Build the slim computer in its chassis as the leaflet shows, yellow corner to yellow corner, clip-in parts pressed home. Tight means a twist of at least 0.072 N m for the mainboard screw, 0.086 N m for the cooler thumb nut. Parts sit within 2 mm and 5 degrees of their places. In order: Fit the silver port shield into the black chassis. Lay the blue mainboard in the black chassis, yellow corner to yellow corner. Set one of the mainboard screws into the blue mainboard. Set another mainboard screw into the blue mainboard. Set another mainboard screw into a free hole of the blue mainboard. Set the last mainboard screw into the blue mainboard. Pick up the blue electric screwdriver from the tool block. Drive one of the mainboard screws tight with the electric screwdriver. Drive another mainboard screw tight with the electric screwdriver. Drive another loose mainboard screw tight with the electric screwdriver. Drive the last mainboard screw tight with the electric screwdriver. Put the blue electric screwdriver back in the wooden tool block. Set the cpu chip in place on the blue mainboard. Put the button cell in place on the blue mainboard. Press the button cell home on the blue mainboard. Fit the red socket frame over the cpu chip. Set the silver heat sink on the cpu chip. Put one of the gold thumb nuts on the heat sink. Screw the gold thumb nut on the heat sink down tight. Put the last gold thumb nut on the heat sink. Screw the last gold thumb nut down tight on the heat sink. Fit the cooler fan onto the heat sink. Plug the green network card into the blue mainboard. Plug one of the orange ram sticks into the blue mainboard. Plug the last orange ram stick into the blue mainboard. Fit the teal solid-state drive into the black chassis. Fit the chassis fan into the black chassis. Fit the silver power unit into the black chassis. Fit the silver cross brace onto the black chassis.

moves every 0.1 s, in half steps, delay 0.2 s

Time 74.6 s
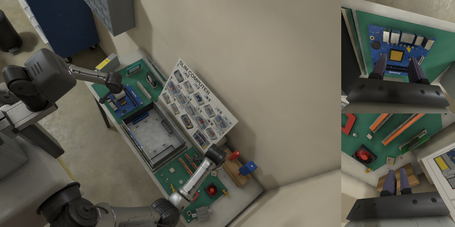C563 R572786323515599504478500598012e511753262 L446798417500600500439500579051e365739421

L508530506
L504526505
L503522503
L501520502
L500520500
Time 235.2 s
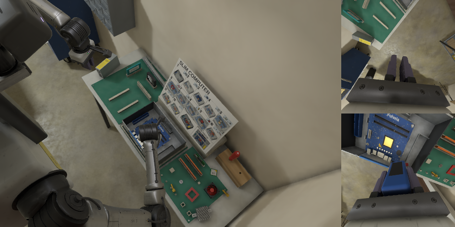C563 R495767344505599515594501466042e501729256 L428700401500600500463500407012e356627430

hold
hold
hold
hold
hold
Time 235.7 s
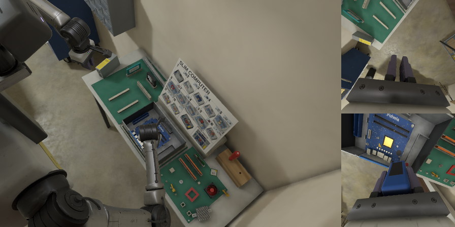C563 R495767344505599515594501466042e500729256 L428700401500600500463500407012e356627430

R502504499
hold
hold
hold
hold
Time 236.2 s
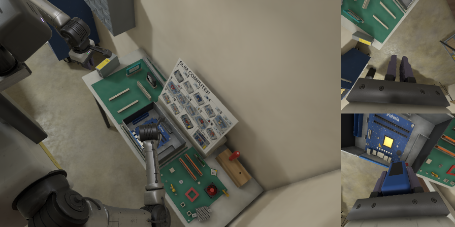C563 R495767344505599515594501466042e500729256 L428700401500600500463500407012e356627430

hold
R502506499
hold
hold
hold
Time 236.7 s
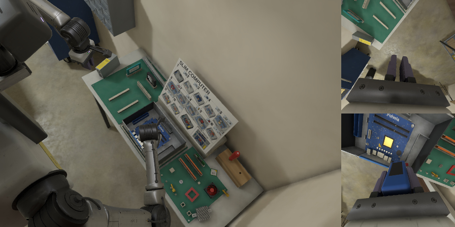C563 R495767344505599515594501466042e500729256 L428700401500600500463500407012e356627430

hold
hold
hold
hold
hold
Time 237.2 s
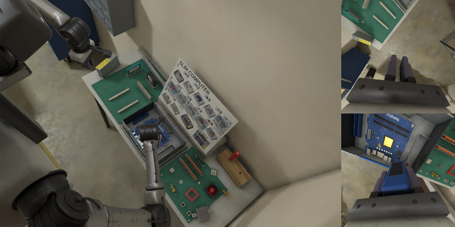C563 R495768344505599515594501466042e500729256 L428700401500600500463500407012e356627430

R502506499
hold
hold
hold
R502508499
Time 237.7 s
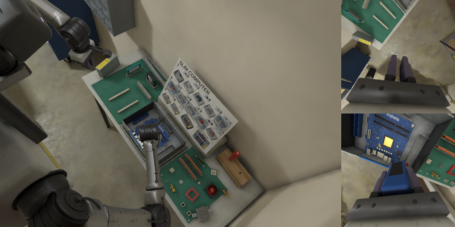C563 R495768344505599515594501466042e500729256 L428700401500600500463500407012e356627430

R502510499
hold
hold
R502510499
hold
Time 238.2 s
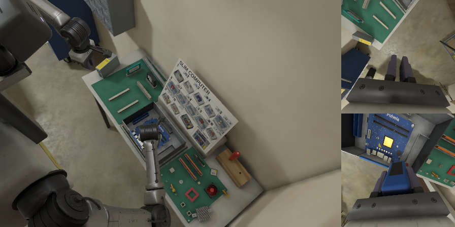C563 R495768344504599514594501466042e500729256 L428700401500600500463500407012e356627430

R502510499
hold
hold
R500510497
R500512497
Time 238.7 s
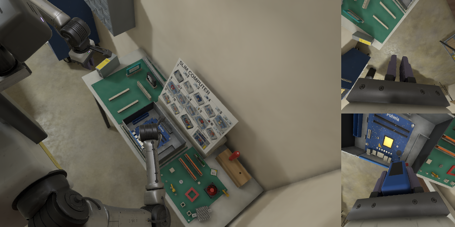C563 R495768344504599514594501466042e500729256 L428700401500600500463500407012e356627430

hold
hold
hold
hold
R502510499497504497500
